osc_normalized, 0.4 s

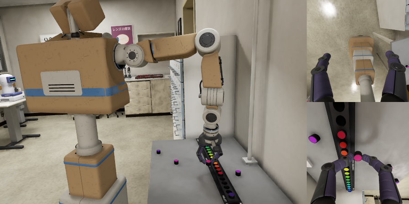R 26 -575 61, 22 7 -97, -26 96 1, 16, tips 0 -16 146, 0 16 146. L 407 48 330, 0 0 -100, 0 -100 0, 126, tips 0 75 146, 0 -74 147. Base. Camera -816 -608 523, 93 29 -22, 29 -96 -6

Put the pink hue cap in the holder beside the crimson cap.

[-0.307, -0.306, -0.063, -0.001, -0.040, -0.010, 0.98, 0.000, 0.000, 0.000, 0.000, 0.000, 0.000, 0.000, 0.000, 0.000, 0.000, 0.000, 0.000, -1.00, 0.000, 0.000, 0.000, 0.000, 0.000, 0.000, 0.000, 0.000, 0.000]
